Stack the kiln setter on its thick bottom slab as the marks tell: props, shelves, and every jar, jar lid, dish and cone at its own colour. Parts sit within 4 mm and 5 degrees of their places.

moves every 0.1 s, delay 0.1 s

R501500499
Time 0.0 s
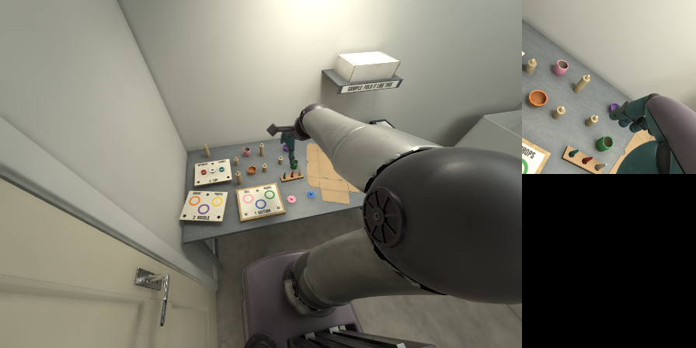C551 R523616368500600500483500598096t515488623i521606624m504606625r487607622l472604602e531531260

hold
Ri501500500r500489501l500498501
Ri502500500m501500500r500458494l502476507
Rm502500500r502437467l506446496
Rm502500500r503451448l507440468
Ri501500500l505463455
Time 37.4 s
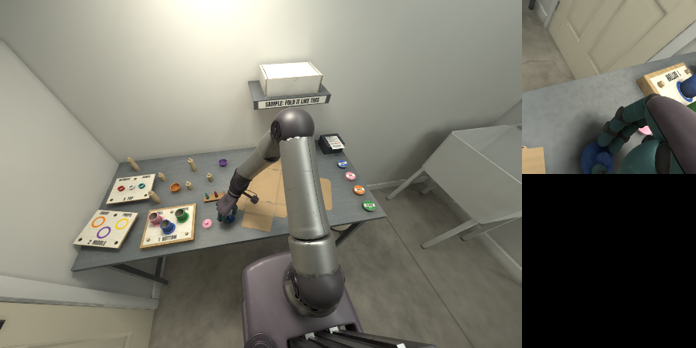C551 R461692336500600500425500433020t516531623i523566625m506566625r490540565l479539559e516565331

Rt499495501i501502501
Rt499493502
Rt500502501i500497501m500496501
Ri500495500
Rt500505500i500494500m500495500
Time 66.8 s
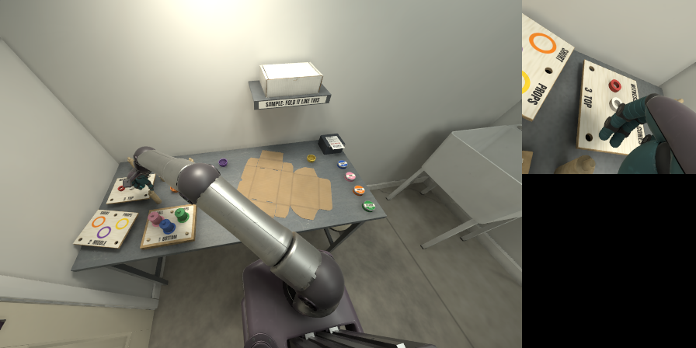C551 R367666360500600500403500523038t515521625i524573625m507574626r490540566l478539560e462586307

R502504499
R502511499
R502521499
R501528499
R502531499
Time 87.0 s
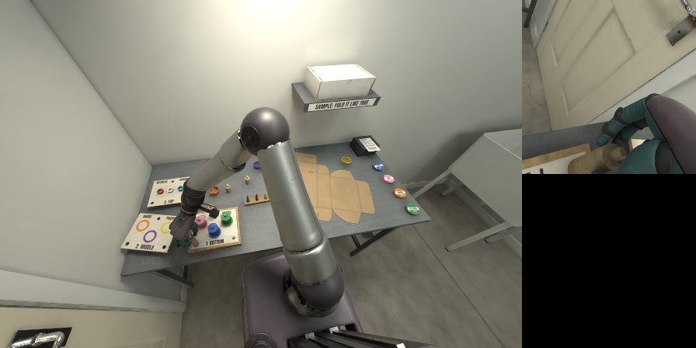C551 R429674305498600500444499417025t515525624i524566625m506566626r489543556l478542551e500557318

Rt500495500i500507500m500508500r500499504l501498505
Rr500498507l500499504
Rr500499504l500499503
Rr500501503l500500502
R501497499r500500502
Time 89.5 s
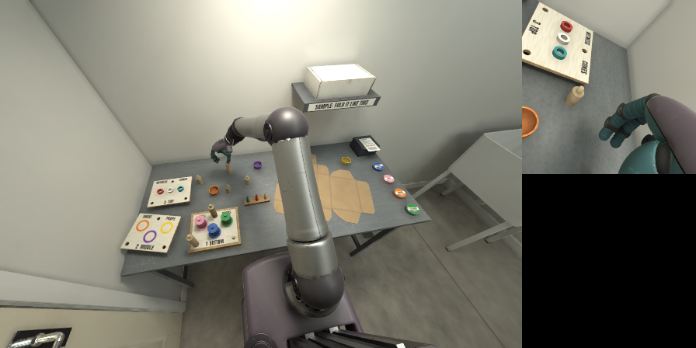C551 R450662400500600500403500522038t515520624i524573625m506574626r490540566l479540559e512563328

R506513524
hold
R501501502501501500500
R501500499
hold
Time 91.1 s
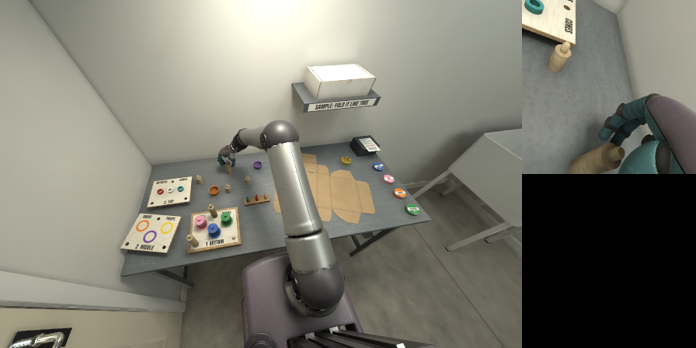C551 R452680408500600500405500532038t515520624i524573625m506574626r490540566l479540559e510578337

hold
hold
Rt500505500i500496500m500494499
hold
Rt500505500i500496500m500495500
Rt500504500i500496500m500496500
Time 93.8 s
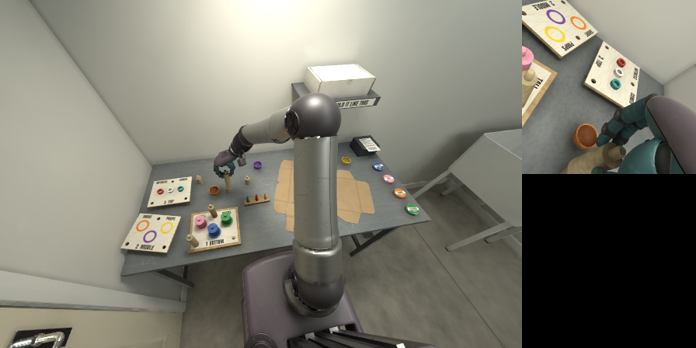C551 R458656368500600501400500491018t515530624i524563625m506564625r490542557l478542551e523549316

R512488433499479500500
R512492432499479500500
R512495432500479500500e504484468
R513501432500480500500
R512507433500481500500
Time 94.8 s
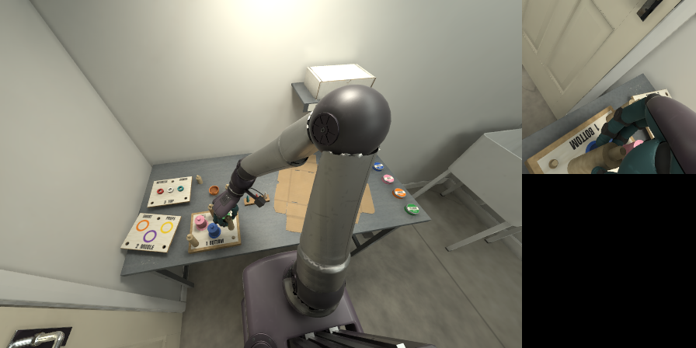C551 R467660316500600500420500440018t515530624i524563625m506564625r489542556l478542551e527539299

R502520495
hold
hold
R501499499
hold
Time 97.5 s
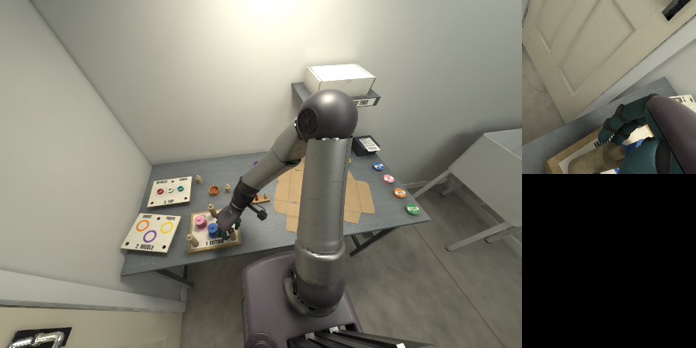C551 R468674312498600501424499435031t515524624i524570625m507571625r490541562l478541555e526546312

R501470499r500500502
R501459500r500500502l501499503
R501458499r500500502e503478459
R501471499e501486471
R501485499r500499501l500500501e499493485
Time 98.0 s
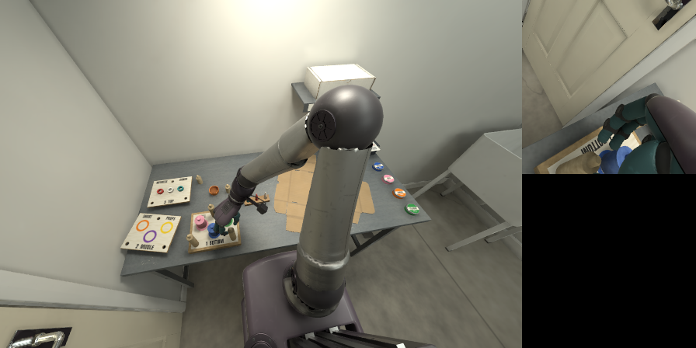C551 R468662313498600501424499435032t515523624i524570625m507571625r490541565l479539559e528540301

hold
hold
hold
hold
Rt505502501i500505501
Rt529515498i501521501m500513503r500499505l500500501
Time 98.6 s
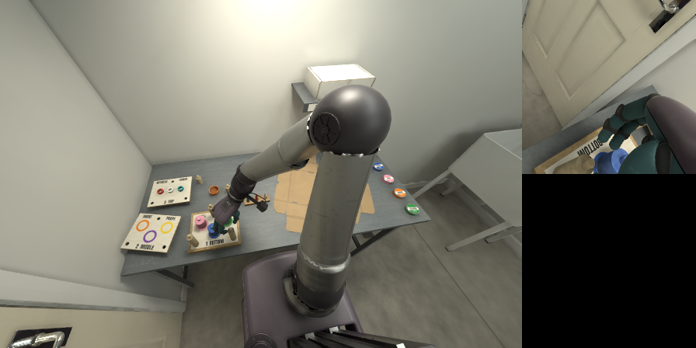C551 R468660312498600501424499435032t516524624i524571625m507571625r490540566l479539560e528538298

Rt547535485i502547492m500541502r498509535l500500514
Rt545553468i502556480m499559492r494551553l493522540
Rt518559457i501547474m498559479r493595530l483566536
Rt492548463i500524482r494587499l480579509
Rt487526480i500510490r499547482l486553488
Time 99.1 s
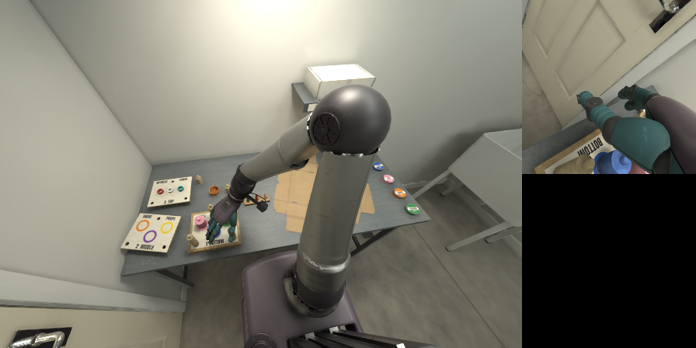C551 R468660312498600501424499435033t567593581i527639602m505644611r483626614l462599603e528538298

Rt493507495i499499501m499502498
Rt498492507i493478518m499479512r501497502l499501498
Rt494478513i490444529m499433514r503451516l503479511
Rt483465511i493421520m501406481r506411494l512443508
Rt471458501i498433506m502427456r506418460l518428477
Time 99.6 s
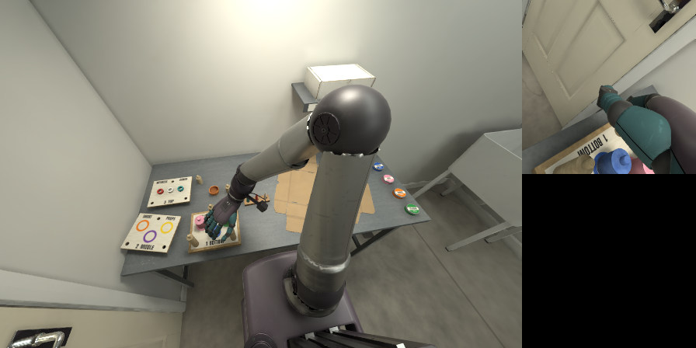C551 R468660312498600501424499435000t554587586i518602625m504597625r485605620l460602600e528538298

Rt473465493i500463497m502468458r504457448l514449459
Rt482480494i501487497r502490468l509483465
Rt491492497i500496499m501498493
Rt495498497i501496499m500500495r500500497l501500495
Rt497498498
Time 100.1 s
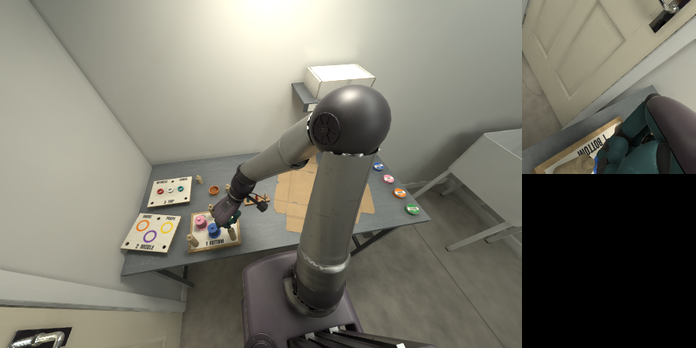C551 R468660312498600501424499435000t523546582i517550625m506543576r490540567l478539561e528538298

hold
Rt499499499
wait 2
Ri502508502m500496503r500498505l501499505
Rm500500506r499502509l500502508
Ri503508502m500500507r499502510l498501508
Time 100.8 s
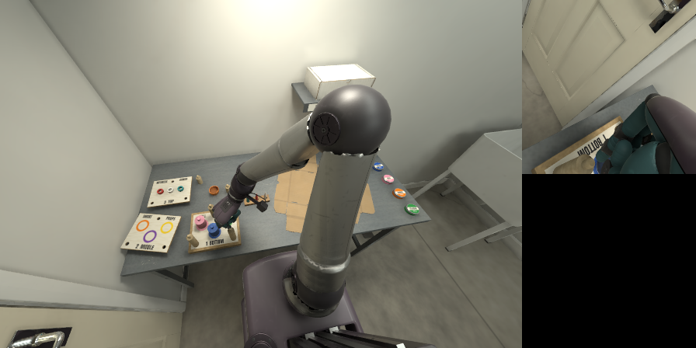C551 R468660312498600501424499435000t521544580i519550625m506542576r490539570l479538563e528538298

Ri502508502m500501507r500502508l498502508
Ri502508502m500499506r500500506l498503508
Ri501508502m500499505r500499505l499504508
Ri501508502m500499505r500499505l499505508
Ri501505501m500499505r500499505l500503506
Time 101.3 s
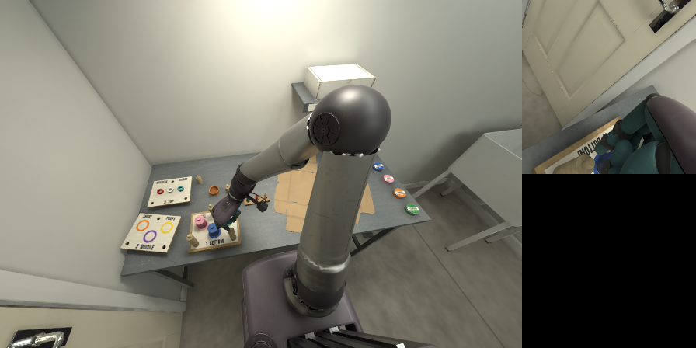C551 R468660312498600501424499435000t521544580i521559628m506542586r489540582l476542576e528538298

Rm500499505r500499505l500502505
Ri500501500m500499505r500499505l500501504
Rm500500505r500500505l500501504
Rm500500505r500500505l500501504
Ri500503501m500500505r500500505l500501504
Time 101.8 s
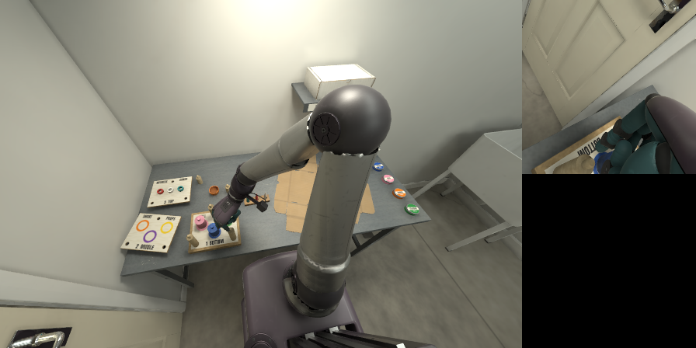C551 R468660312498600501424499435000t521544580i522559628m506540595r490539591l475545585e528538298

Rm500500505r500500505l500501504
R494497498501499499500i500502500m500500505r500501505l500501504
R482493495502497498500i500498499m499501505r500501505l500501504
R465491491504494495500i500496499m499501505r500501505l500501504
R450493487507491493500i500494498m500501505r500501505l499502504
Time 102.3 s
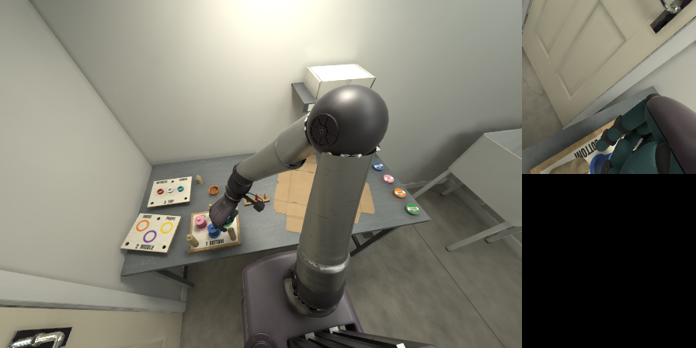C551 R463658311501600503425502433000t521544580i522560627m505541604r490540600l475547592e525538297

R440497484509488491500i499494498m500501505r500501505l499502504
R436500482511486490500m500502505r500502505l499502504
R436502482512485490500i500496498m500502505r500502505l500502504
R438504482513484490500i500496498m500502505r500502505l500503504
R440506482514484491500i500497498m500502505r499503505l500503503
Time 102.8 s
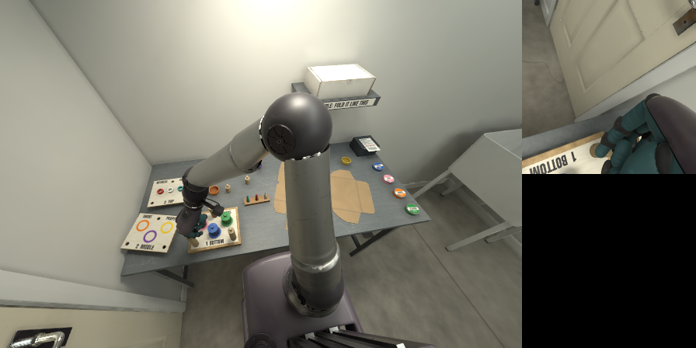C551 R437658306513597519442523422000t521544580i521551624m505544613r489543609l474551599e506542299

R442508482514484491500i500497497m500503505r499503505l499503503
R444510483515485492500i500497498m500503505r499503505l499503503e442522483
R445511483515485493500r500503504l499503503
R445513483516484494500r500504504l499503503
R445515483516484494500l499503503
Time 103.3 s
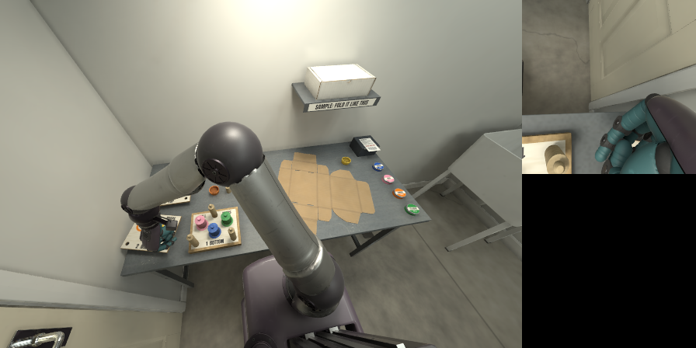C551 R416662300518590540462544418000t521544580i521547622m505548619r488548616l473556604e487550295

R445519484516484495500l499504502
R445523483516484495500l499504502
R446529484516485496500l499504502
R449536484515486497500l499503502
R458540487513487498500l499503502
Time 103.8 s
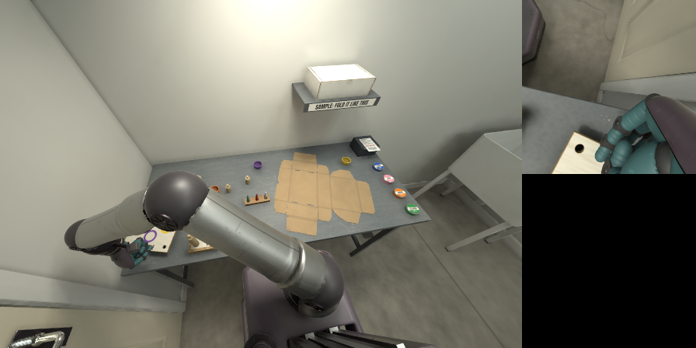C551 R392671295513577563485564425000t521544580i521547622m505548620r488550618l471562608e464566284

R472541491511490499500l500502501
R485532495507493500500
R495519498504496501500
hold
hold
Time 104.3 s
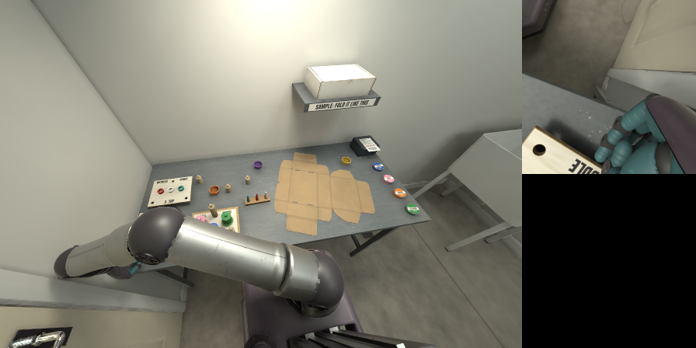C551 R382684292506568573494573432000t521544580i521547622m505548620r488550618l470564609e452582276

hold
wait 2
R501508502
R502517504
R502525506
R502526507
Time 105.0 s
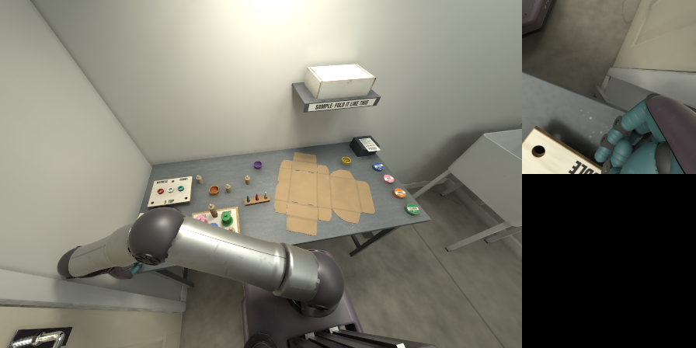C551 R382687293506568573494573432000t521544580i521547622m505548620r488550618l470564609e452584276

R502521510
R502513513
R503505516
R503501518
R503499518
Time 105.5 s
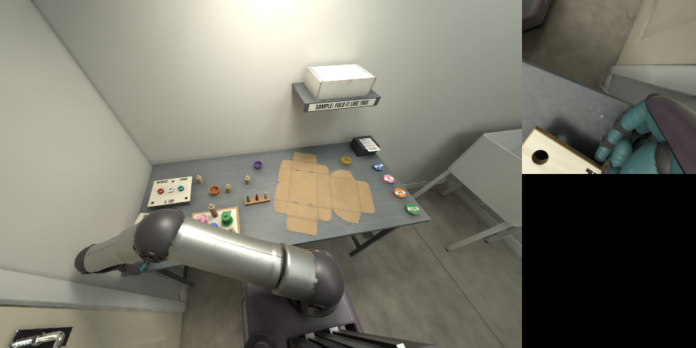C551 R382695297506568573494573432000t521544580i521547622m505548620r488550618l470564609e450589279

R502499518
R502499517
R502499516
R502499511
hold
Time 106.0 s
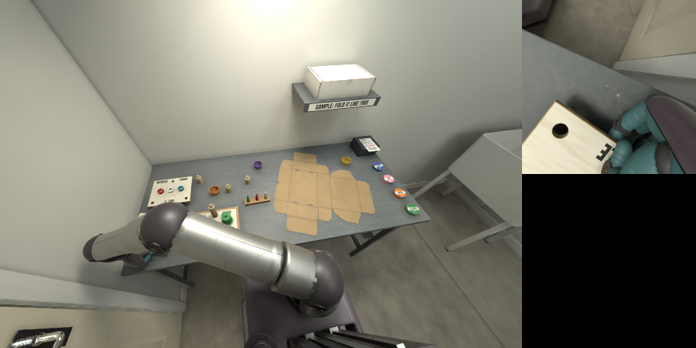C551 R383695306506568573494573432000t521544580i521548622m505548620r488550618l470564609e451589283

Ri499499499m499501501
Ri499498498
Rm498501501
Ri500498498m499501501
Ri500498499m500502501
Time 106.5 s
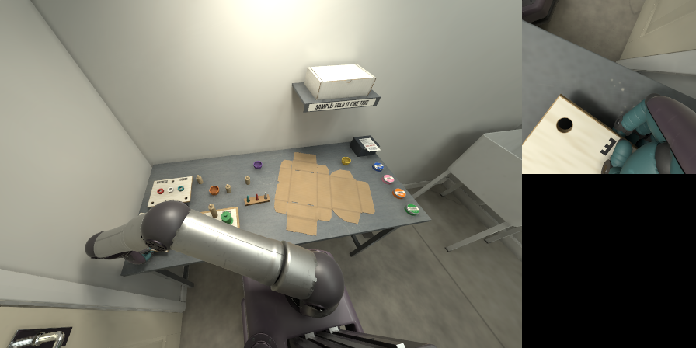C551 R383695306506568573494573432000t521544580i520547620m504548620r488550618l470564609e451589283

Ri500493495m502494494r500498499
Ri500491493m501491492
Ri499490492m500491492r500498499
Ri498490492m499494493
Ri499490492m500495493
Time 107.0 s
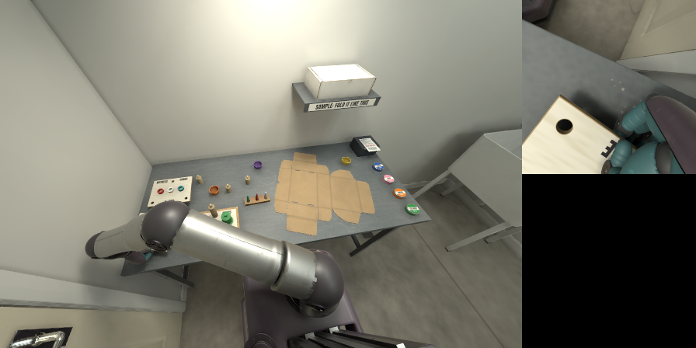C551 R383695306506568573494573432000t521544580i520541615m505542615r488548617l470564609e451589283

Ri498491492m501495493
Rm501494493
Ri499491492m502493492
Ri500491492m502492491
Rm501492490
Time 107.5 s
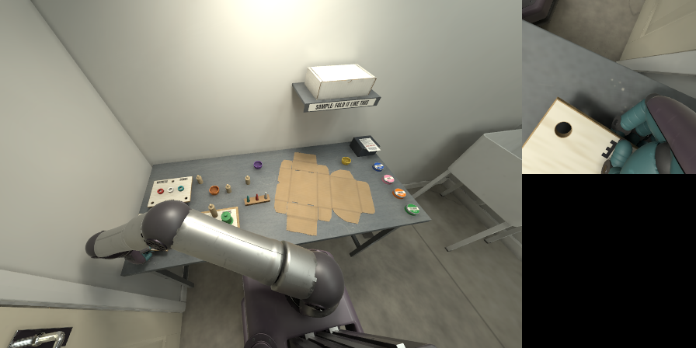C551 R383695306506569572494573432000t521544580i520539614m505542613r488548617l470564609e451589284

hold
hold
hold
hold
R501496499
hold
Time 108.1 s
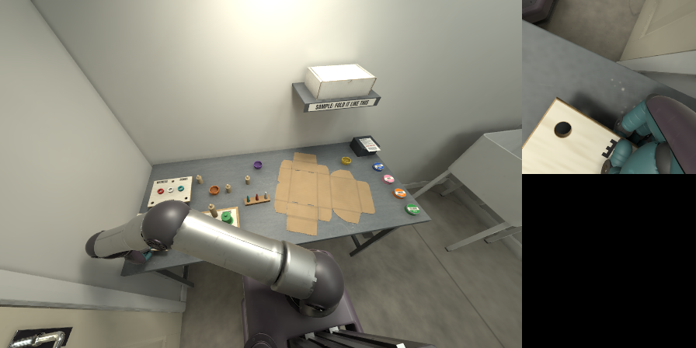C551 R383695306506569572495573431000t521544580i520539613m505542611r488548617l470564609e451590284

hold
hold
hold
R501494499503500500500
R501491499505500499500
R501485499506499498500
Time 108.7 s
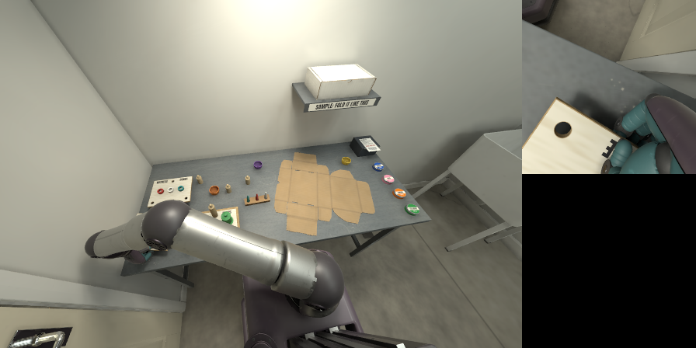C551 R383694306506568573495573432000t521544580i520539613m505542611r488548617l470564609e451589283

R501480499506499497500
R501475499
R501474499504500499500
R501476498
R501479498
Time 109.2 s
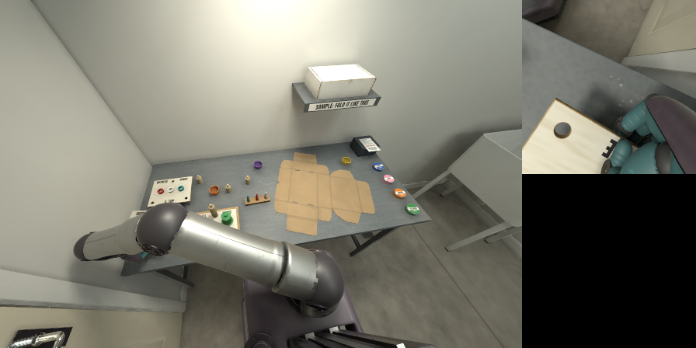C551 R383686307508563577498577437000t521544580i520539613m505542611r488548617l470564609e452585280

R501485499501500500500
hold
hold
hold
hold
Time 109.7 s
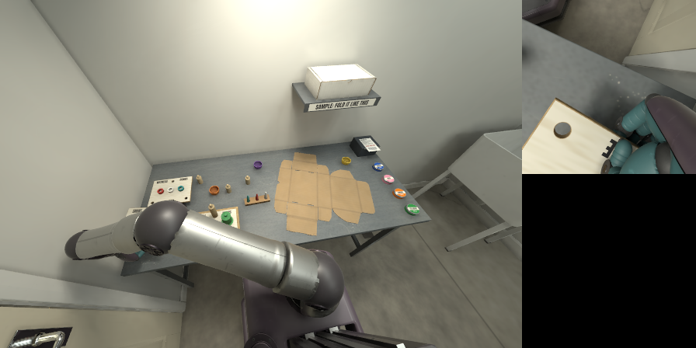C551 R383682307508563577498578437000t521544580i520539613m505542611r488548617l470564609e453583280

hold
hold
R501499499
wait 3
R505490498
R510482497500500501500
R522473495500499501500
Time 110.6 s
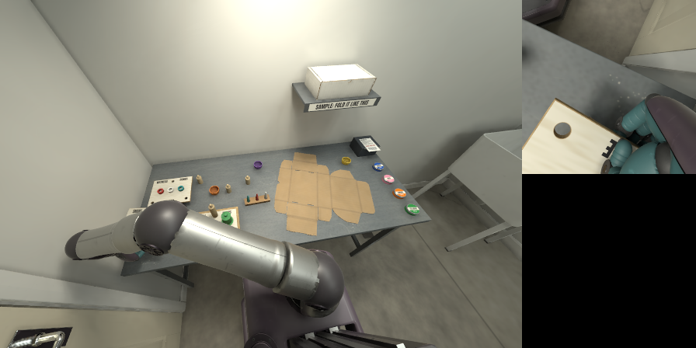C551 R384681307508563577498578437000t521544580i520539613m505542611r488548617l470564609e453583280

R533470493499498502500e524457499
R545469492498497502500e532449498
R552469492498497502500e538448498
R557471492498497502500e542450499
R559473493497496502500e545453500
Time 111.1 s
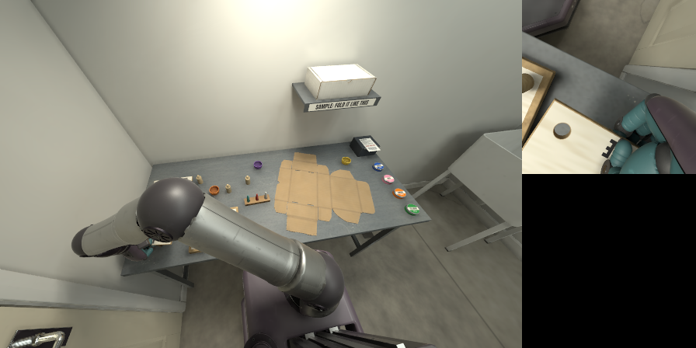C551 R399669304504565576499576435000t521544580i520539613m505542611r488548617l470564609e464565280

R560475494497496502500e547457500
R560476496497496502500e549460499
R561478498497496502500e550464499
R561479500496496502500e552468498
R562482503496496501500e553472496
